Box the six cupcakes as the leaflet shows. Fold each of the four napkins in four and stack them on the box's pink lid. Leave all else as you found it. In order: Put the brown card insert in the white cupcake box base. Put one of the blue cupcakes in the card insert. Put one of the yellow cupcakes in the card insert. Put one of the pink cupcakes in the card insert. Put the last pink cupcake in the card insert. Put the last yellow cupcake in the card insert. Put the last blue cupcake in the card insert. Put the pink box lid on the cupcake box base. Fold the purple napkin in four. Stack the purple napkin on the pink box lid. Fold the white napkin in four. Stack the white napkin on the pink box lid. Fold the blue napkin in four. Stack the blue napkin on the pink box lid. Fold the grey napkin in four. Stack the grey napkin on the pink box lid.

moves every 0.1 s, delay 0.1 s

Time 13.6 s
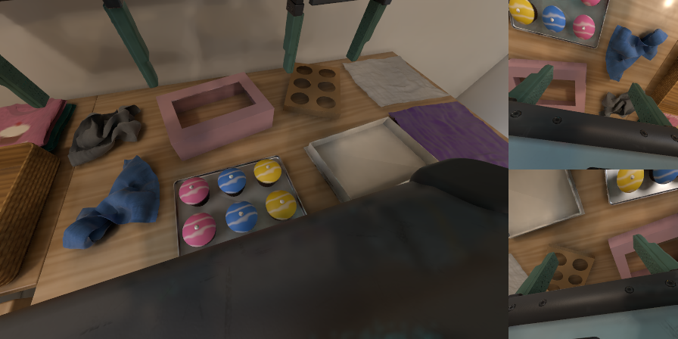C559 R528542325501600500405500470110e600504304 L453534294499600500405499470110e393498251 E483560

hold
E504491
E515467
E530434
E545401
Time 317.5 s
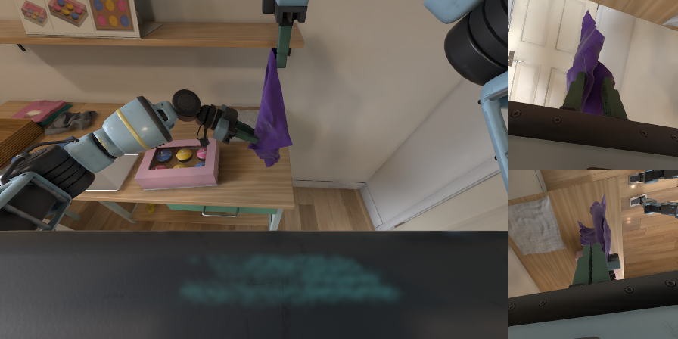C552 R514541352501600500500500400002e569511304 L502593352586550500500500600025e398570299 E500552

hold
hold
hold
hold
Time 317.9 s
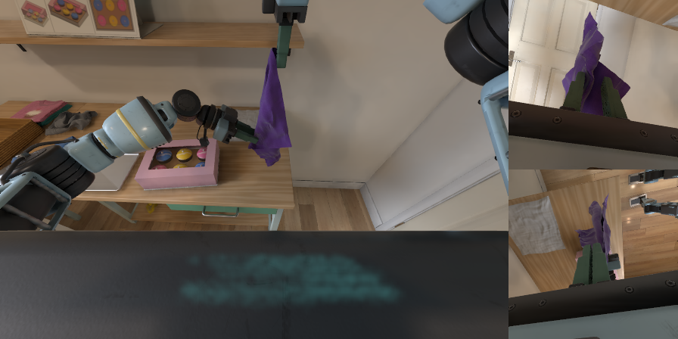C552 R514541352501600500500500400002e569511304 L502593352586550500500500600025e398570299 E500552

L500500500500500500530
L497500500
L494499500
L488497499500500499500
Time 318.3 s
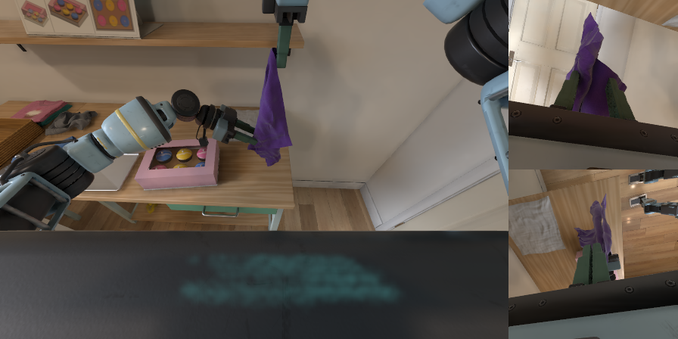C552 R514541352501600500500500400002e569511304 L501593352586550500500500600053e398570299 E500552

L483496498500501498500
L478496499
L476495499500500498500
L475496498500500496500
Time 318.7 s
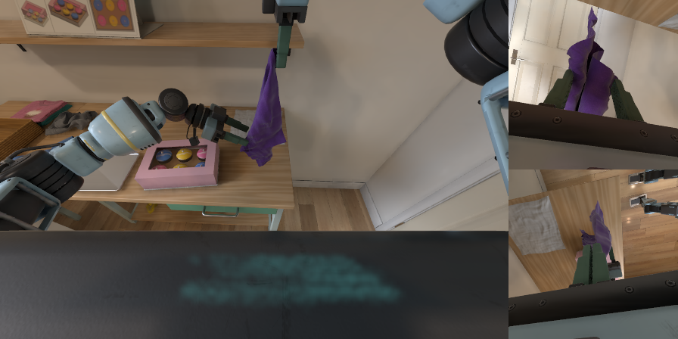C552 R514541352500600500500500400002e569511304 L492591351588548500500500600055e392571295 E500552

L475499498500500494500e483505487
L476502498500500491500
L477505498500500489500
L479506498500500489500
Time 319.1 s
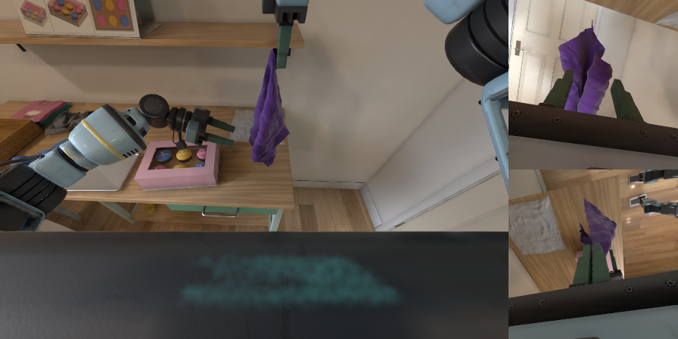C552 R515541352501600500500500400002e569511304 L481591350593537500500500600055e385575288 E500552

R500500500 L482505498500500490500
L488504499500500493500
L493502499500500496500
hold
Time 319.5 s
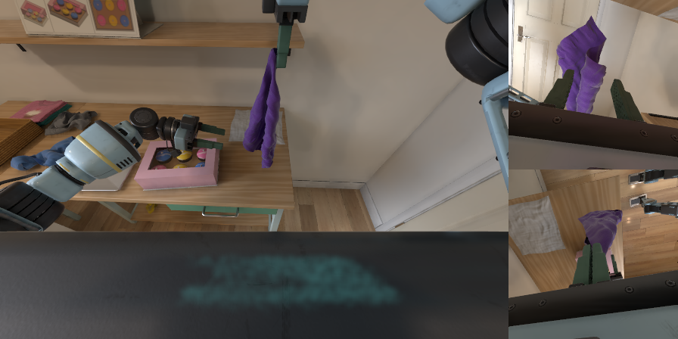C552 R515541352501600500500500400002e569511304 L476593349597526500500500600055e383580283 E500552

L499501500
hold
hold
hold
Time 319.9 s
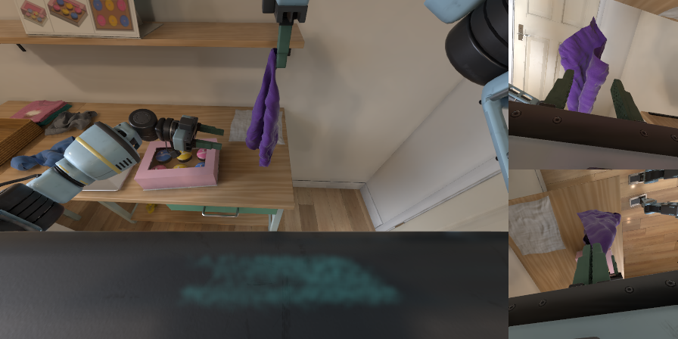C552 R514541352501600500500500400002e569511304 L475593349597526500500500600055e383580283 E500552

hold
hold
hold
hold
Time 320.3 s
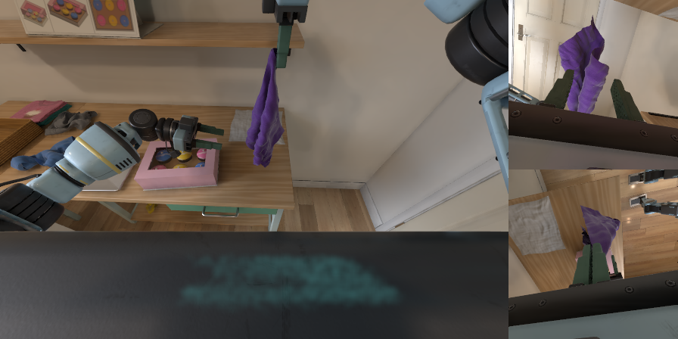C552 R514541352501600500500500400002e569511304 L475593349597526500500500600055e383580283 E500552

hold
hold
hold
hold
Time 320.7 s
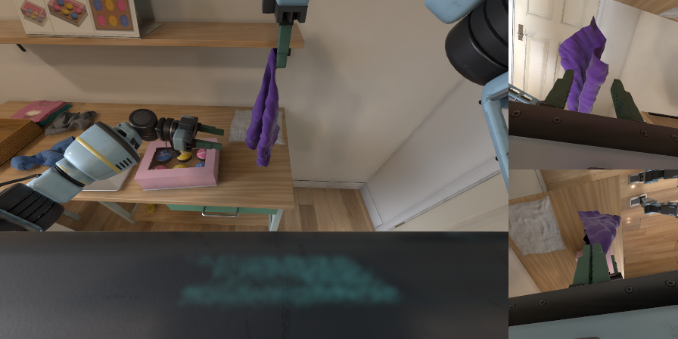C552 R514541352501600500500500400002e569511304 L475593349597526500500500600055e383580283 E500552

hold
hold
hold
hold
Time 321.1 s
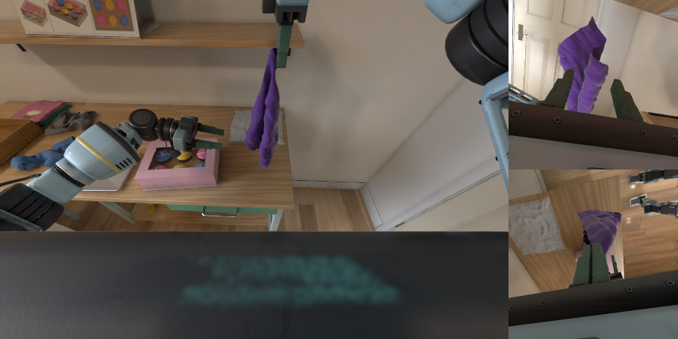C552 R514541352501600500500500400002e569511304 L475593349597526500500500600055e383580283 E500552

hold
hold
hold
hold
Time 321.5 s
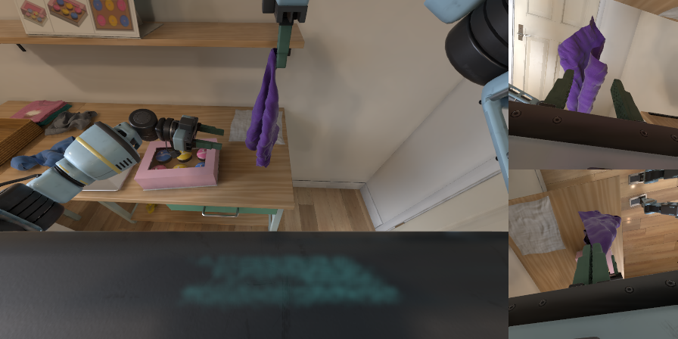C552 R514541352501600500500500400002e569511304 L475593349597526500500500600055e383580283 E500552

hold
hold
hold
hold
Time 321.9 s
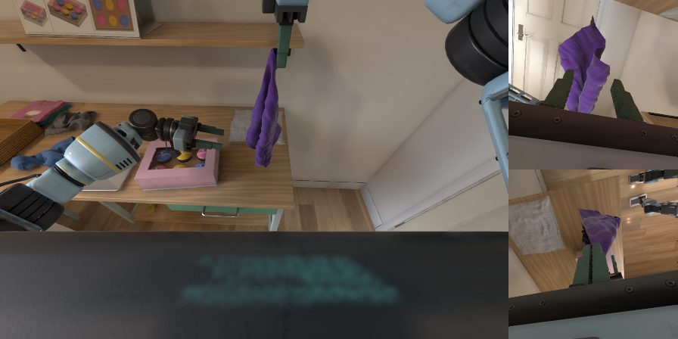C552 R514541352501600500500500400002e569511304 L475593349597526500500500600055e383580283 E500552

hold
hold
hold
hold
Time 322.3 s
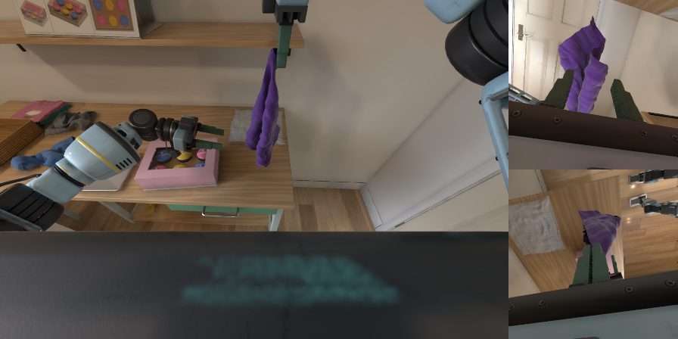C552 R514541352501600500500500400002e569511304 L475593349597526500500500600055e383580283 E500552

hold
hold
hold
hold
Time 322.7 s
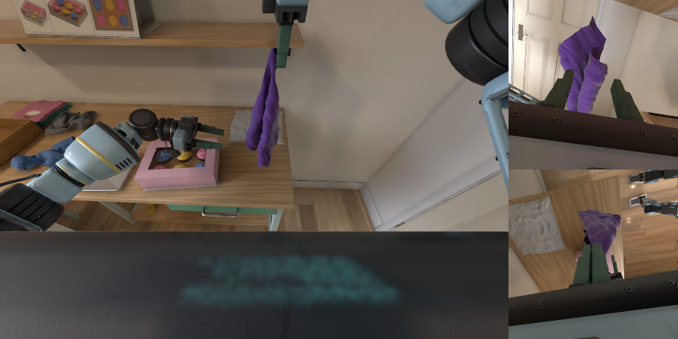C552 R514541352501600500500500400002e569511304 L475593349597526500500500600055e383580283 E500552

hold
hold
hold
R500500500500498500500 L501500500
R500500501500496500500e500495497 L501500499
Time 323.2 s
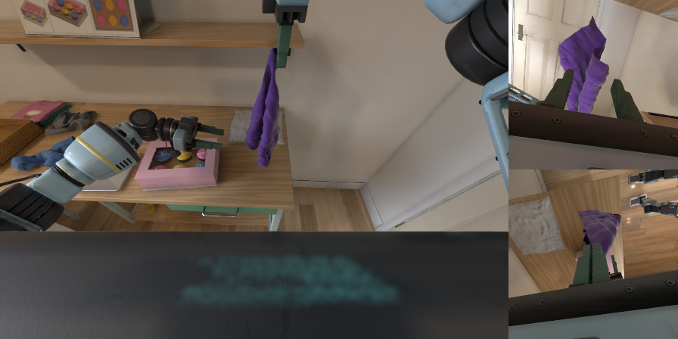C552 R514541352501600500501500400002e569511304 L475593349597526500500500600055e383580283 E500552

R499500501500494500500e499492496 L501500498
R499499501500491500500 L501501497
R499501501500489500500 L502502497
R499500501501487500500 L502501497
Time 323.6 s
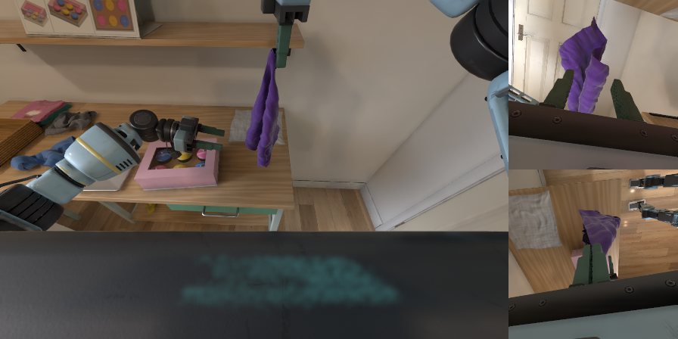C552 R514541352501600500516500401002e569509303 L476593348597526500500500600055e383581283 E500552

R498500501500487500500 L502500497
R498500502500487500500 L501500496
R498500502500486500500 L501501496
R499500501500486500500 L502501497
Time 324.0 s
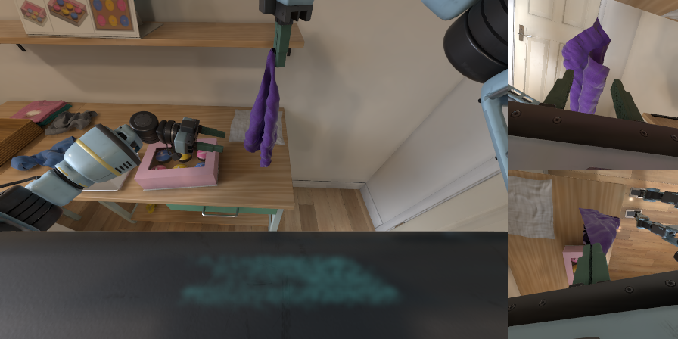C552 R513541353500600500534500406002e568510304 L477593347597526500500500600055e382581282 E500552

R499500501500487500500 L502501497
R499500501500487500500 L502501497
R499500501501487500500e499498499 L502501497
R499500502501487500500 L503501497
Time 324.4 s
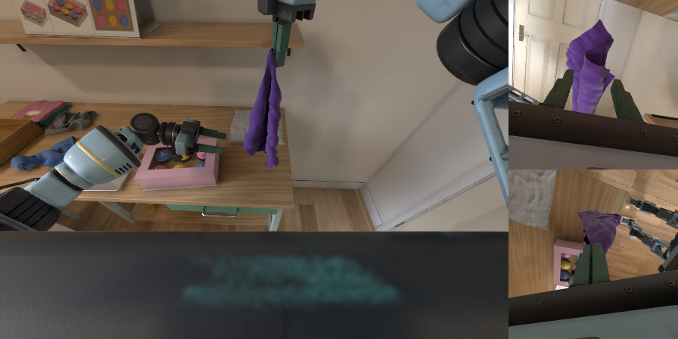C552 R513541353500600500552500415002e567511304 L478594345597526500500500600055e382581281 E500552

R499499501500487500500 L503500497
R498501501500486500500 L503501497
R498500502500486500500 L503500498
R499499501500487500500 L503500498
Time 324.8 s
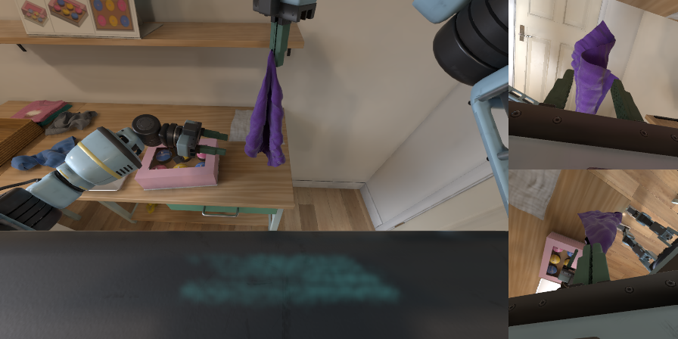C552 R512541354500600500570500429002e566511305 L479594344597526500500500600055e382582281 E500552

R499500501500487500500 L503501498
R498500501500487500500 L504501498
R498500501500487500500 L504500498
R499500501500487500500 L504500499e499497502
